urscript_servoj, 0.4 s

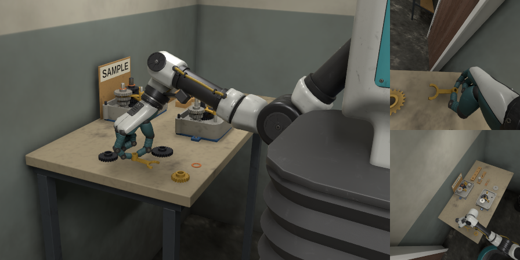R joints 32 -2 79 29 -88 -54, 558 -128 822, 0 -1 -100, 51 86 -1, 3, tips 18 33 106, 18 59 108, 6 44 64, -10 41 57, -22 40 52. Torso joints 359. Base. Camera -8 624 1261, 44 -82 -36, -88 -48 4
servoj([0.5570, -0.0284, 1.3768, 0.5089, -1.5412, -0.9447])
rq_move(246)
set_thumb([0.018, 0.033, 0.106])
set_index([0.018, 0.059, 0.108])
set_middle([0.006, 0.044, 0.064])
set_ring([-0.010, 0.041, 0.057])
set_little([-0.022, 0.040, 0.052])
set_torso([0.359])
set_base([0.000, 0.000, 0.0000])

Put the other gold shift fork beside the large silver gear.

servoj([0.5570, -0.0286, 1.3852, 0.5067, -1.5471, -0.9314])
rq_move(255)
set_thumb([0.019, 0.051, 0.096])
set_index([0.022, 0.042, 0.096])
set_middle([0.006, 0.045, 0.063])
set_ring([-0.010, 0.042, 0.056])
set_little([-0.022, 0.041, 0.051])
